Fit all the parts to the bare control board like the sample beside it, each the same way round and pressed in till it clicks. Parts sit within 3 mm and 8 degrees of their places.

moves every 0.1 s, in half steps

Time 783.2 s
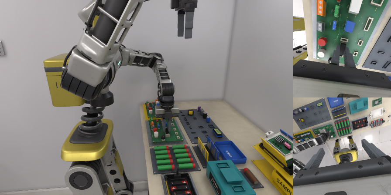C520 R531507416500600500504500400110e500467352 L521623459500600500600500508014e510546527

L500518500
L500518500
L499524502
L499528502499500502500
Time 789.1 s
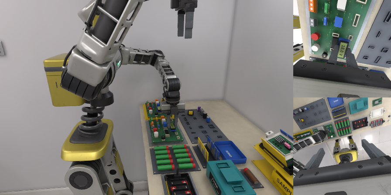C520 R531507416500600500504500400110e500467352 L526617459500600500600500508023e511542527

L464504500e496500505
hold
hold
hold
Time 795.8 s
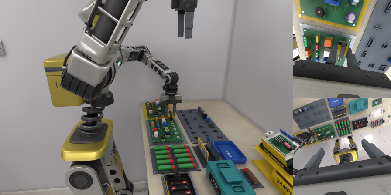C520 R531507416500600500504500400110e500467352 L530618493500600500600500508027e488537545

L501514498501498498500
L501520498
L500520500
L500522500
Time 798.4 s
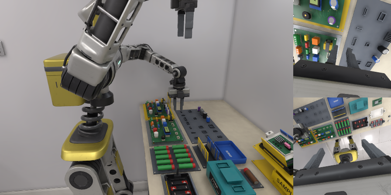C520 R531507416500600500504500400110e500467352 L541612498500600500600500509026e490534544

L614492553
L616498554500500500500
L616510554
L612520552
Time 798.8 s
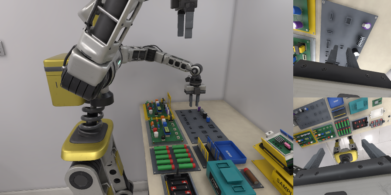C520 R531507416500600500504500400110e500467352 L569612511500600500600500509026e502536536

L592532544
L567536532
L534526517
L513510506
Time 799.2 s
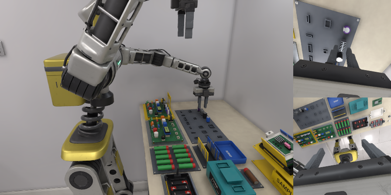C520 R531507416500600500504500400110e500467352 L581617516500600500600500509026e512541526

hold
hold
hold
hold
L499520502
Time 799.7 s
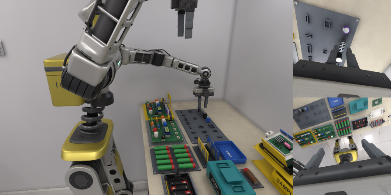C520 R531507416500600500504500400110e500467352 L581618517500600500600500509026e512541526

L499538502
L498540499
L500530500
L500516500
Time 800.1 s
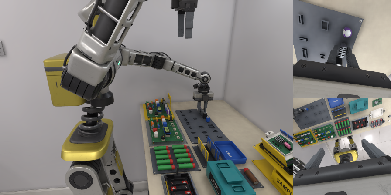C520 R531507416500600500504500400110e500467352 L581625517500600500600500509026e513545523

L500506500
hold
L500500500500500500474
L500500500
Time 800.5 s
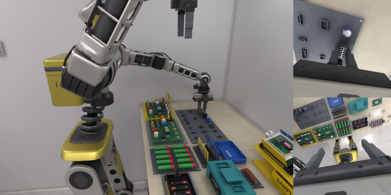C520 R531507416500600500504500400110e500467352 L581625517500600500600500509015e513545523

hold
hold
L500486500
L500462500
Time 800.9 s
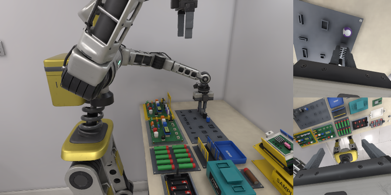C520 R531507416500600500504500400110e500467352 L581625517500600500600500509015e513545523

L488442492e486462529
L468434474
L441446456
L421468442
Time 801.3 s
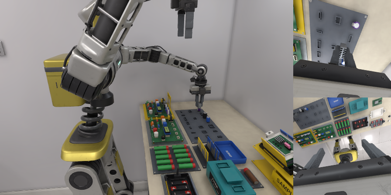C520 R531507416500600500504500400110e500467352 L574612512501600500600499509015e508537532

L412486433
L410494430
L410498430
L409502431
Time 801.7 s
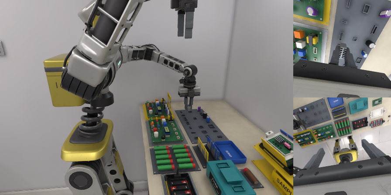C520 R531507416500600500504500400110e500467352 L553610495501600500600499509015e499535539

L409508431
L409512431e494502504
L419514438
L439516451
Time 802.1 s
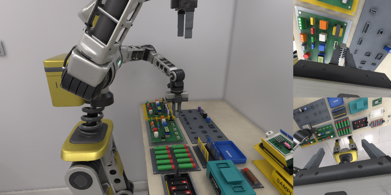C520 R531507416500600500504500400110e500467352 L535613482501600500600499509015e497536540

L461526470
L484536488
L497532496
hold
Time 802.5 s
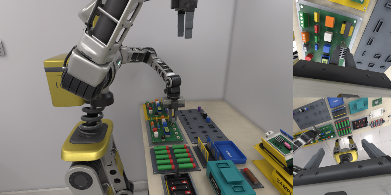C520 R531507416500600500504500400110e500467352 L532619479500600500600500509015e499539539

L500502500
hold
hold
L502506501
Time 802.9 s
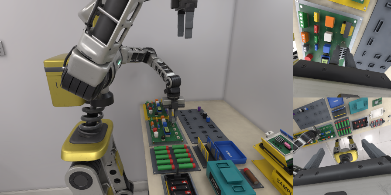C520 R531507416500600500504500400110e500467352 L532619479500600500600500509015e499539539

L502514501
L502520501
L499520502
L499522502
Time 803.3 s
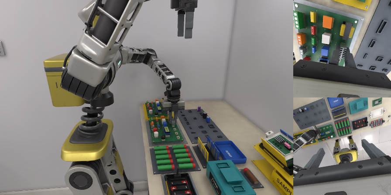C520 R531507416500600500504500400110e500467352 L532622479500600500600500509015e499541538

L499522502
L499526502
L499528502
hold
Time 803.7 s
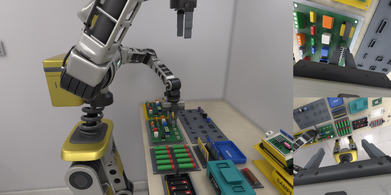C520 R530507416500600500504500400110e500467352 L532623479500600500600500509015e499541538

hold
L499512502
L499498502
L500496500
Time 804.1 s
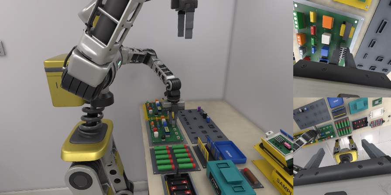C520 R531508416500600500504500400110e500468352 L532623479500600500600500509015e499541538

hold
hold
hold
L500498500500500500510
hold
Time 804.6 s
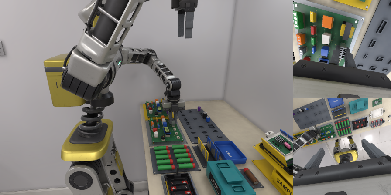C520 R531507416500600500504500400110e500467352 L532623479500600500600500509015e499541538

L500500500
L500498500
L500474500
L500452500
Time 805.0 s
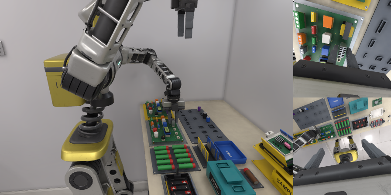C520 R531507416500600500504500400110e500467352 L532620479500600500600500509025e499540538

L500462500
L504486502500496500500
L529496514499476502500
L557494530499450502509e510490494
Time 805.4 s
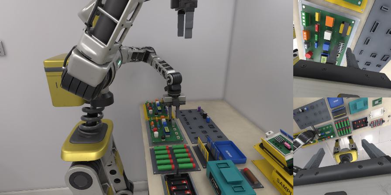C520 R531507416500600500504500400110e500467352 L534615481500600500599500516025e498538539

L586490542500424500500
L606490551501406498500
L613494555500398500500
L615498556500396500500
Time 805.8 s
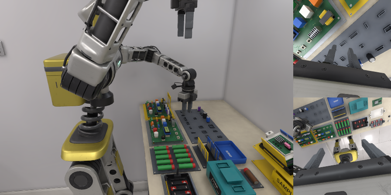C520 R531507416500600500504500400110e500467352 L555613491500600500569500572034e503537536

L615504556500396500500
L612512554503402499500
L589520545503420499500
L565520531501442498500
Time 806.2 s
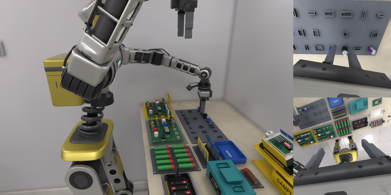C520 R531507416500600500504500400110e500467352 L578615502499600500506500600034e513541525

L534514517501468498500
hold
hold
hold
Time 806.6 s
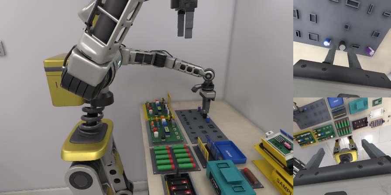C520 R531507416500600500504500400110e500467352 L582617504500600500492500600034e515542522

L501520503
L501538503
L499540502500500500500
L500530500
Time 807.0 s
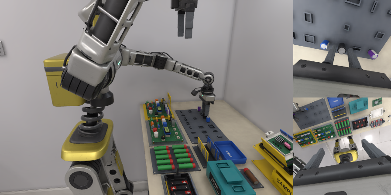C520 R531507416500600500504500400110e500467352 L582623504500600500492500600034e515545520

L500516500
L500508500500500500466
L500502500
hold
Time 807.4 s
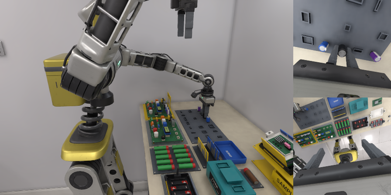C520 R531507416500600500504500400110e500467352 L582625504500600500492500600023e516546519

hold
L500496500
L500474500
L496454498500504500500
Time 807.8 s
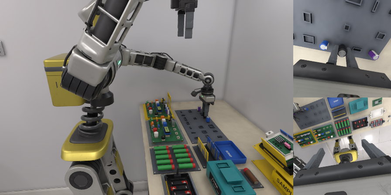C520 R531508416500600500504500400110e500467352 L582622504500600500492500600023e515545520

L477460482500520500500
L455478465500542500500e479476534
L431488449500562500500
L417490438500576500500
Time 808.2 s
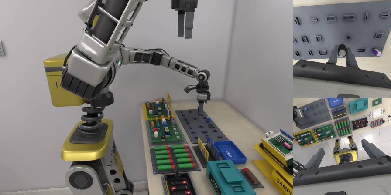C520 R531508416500600500504500400110e500467352 L571617496501600501527499596023e511540527

L410492434499582502500
L409496431499582502500
L409500431499582502500
L409504431499582502500
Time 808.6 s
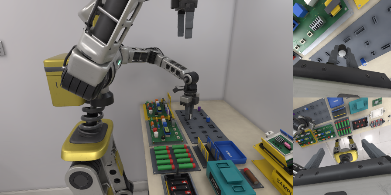C520 R531507416500600500504500400110e500467352 L554616483501600500572499569023e506539533

L409508431499582502500
L412512435502580501500e508502493
L429510445500566500500e512500488
L450506460499548502500
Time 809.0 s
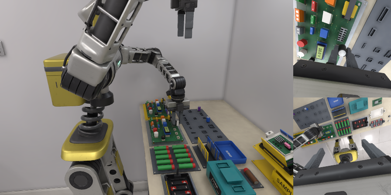C520 R531507416500600500504500400110e500467352 L535618469501600500599499515023e507539532

L474504481499524502500
hold
L500502500500500500500
L500500500
L500500500
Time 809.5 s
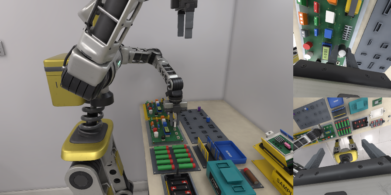C520 R531507416500600500504500400110e500467352 L532618467500600500600500508023e508540531

L501506498
L502514496
L502520496
L503522499
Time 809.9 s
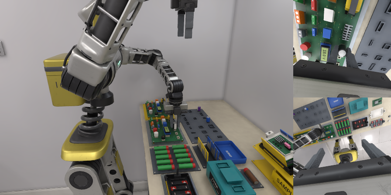C520 R531507416500600500504500400110e500467352 L533621467500600500600500508023e508541530

L500522500
L499526502
L499528502
L499528502
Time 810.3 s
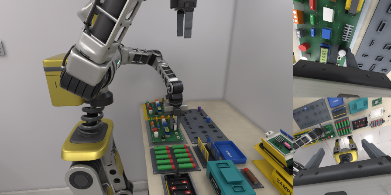C520 R530507416500600500504500400110e500467352 L533622467501600500600499508023e508542530

hold
hold
L499512502
L500500500
L498496499
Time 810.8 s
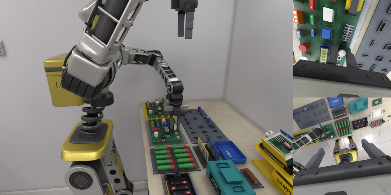C520 R531508416500600500504500400110e500467352 L533622467500600500600500508023e508542530

hold
hold
hold
L500498500500500500510
L500500500
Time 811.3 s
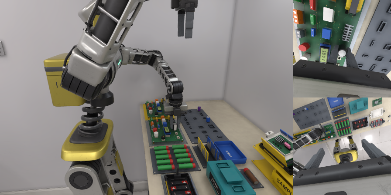C520 R531507416500600500504500400110e500467352 L533622467501600500600499508025e508542530

hold
L500496500
L500468500
L502442501500496500500
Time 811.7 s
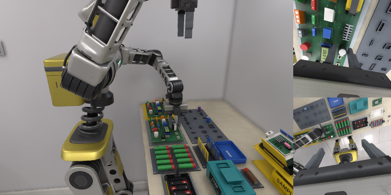C520 R531507416500600500504500400110e500467352 L533620467501600500600499508033e508541530

L514452507500474500500
L529478514499448502496
L545492522499422502500e499496502
L554494526500404500500e504494497
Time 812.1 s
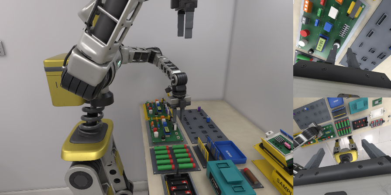C520 R531507416500600500504500400110e500467352 L538613469500600500591500542029e507538532

L558492528500396500500
L558492528500396500500
L557496530500396500500
L559498529500396500500
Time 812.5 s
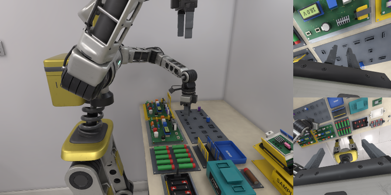C520 R531507416500600500504500400110e500467352 L549611475500600500544500590029e508539531

L558500528500396500500
L558500528502396501500
L558500528502396501500
L558502528501396498500e519502480
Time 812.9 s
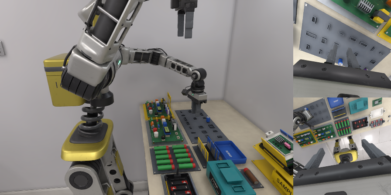C520 R531507416500600500504500400110e500467352 L563611481499600500460500592029e511540528

L558506528501396498500e519500478
L559506529501396498500
L559508529500396500500
L556514527500398500500
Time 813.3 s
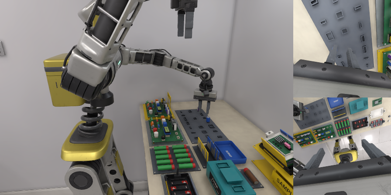C520 R531507416500600500504500400110e500467352 L576612487500600500407500538029e515541522

L545526522501416498500
L532534516501440498500
L518524509500468500500
hold
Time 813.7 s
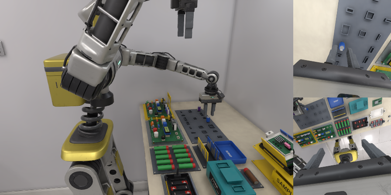C520 R531507416500600500504500400110e500467352 L583618491500600500400500492029e518545516

L500500500
hold
hold
hold
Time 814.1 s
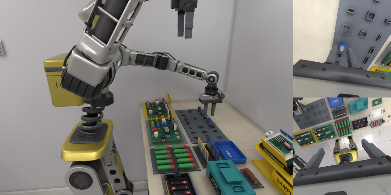C520 R531507416500600500504500400110e500467352 L583618491500600500400500491029e518545516

L499518502
L499534502501500498500
L499536502
L500526500
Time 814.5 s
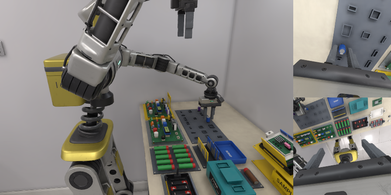C520 R531507416500600500504500400110e500467352 L583624491500600500400500491029e518547515

L500514500
L500506500500502500471
hold
L500502500500500500500
hold
L500498500
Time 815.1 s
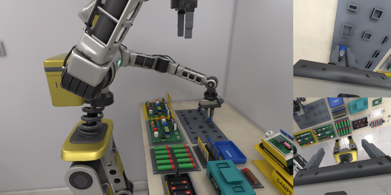C520 R531507416500600500504500400110e500467352 L583625491501600500400501492018e518548515

L500476500
L498454499500504500500
L486460489500526500500
L470480479500552500500
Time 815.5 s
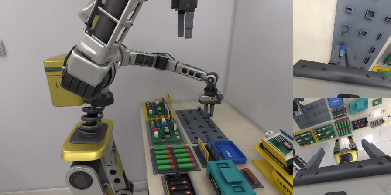C520 R531507416500600500504500400110e500467352 L582619490501600500400501500018e517545517

L457490470502578501500
L448492466502594501500
L443494461499602502500
L443494461499604502500
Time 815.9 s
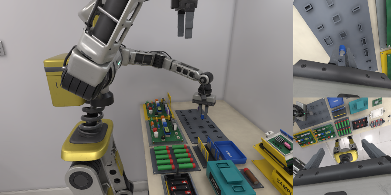C520 R531507416500600500504500400110e500467352 L573617484501600501415500553018e514543523

L441496460500604500500e489488517
L441498460500604500500e495486511
L443498461501604503500
L444500460501604503500
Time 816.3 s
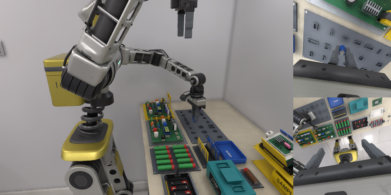C520 R531507416500600500504500400110e500467352 L559616475501600501486499599018e512541526

L444502460500604500500
L443504461500606500500
L441506460499604502500
L442506459499604502500
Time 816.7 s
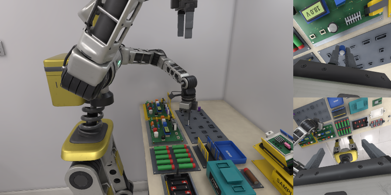C520 R531507416500600500504500400110e500467352 L547617466501600501559499581018e512541526

L443508461500604500500e510496489
L445508462500602500500e513492486
L455506469502582501500
L468504478500560500500
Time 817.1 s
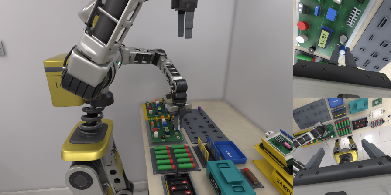C520 R531507416500600500504500400110e500467352 L535618459501600501597499522018e514540523

L484502488499532502500
hold
hold
hold
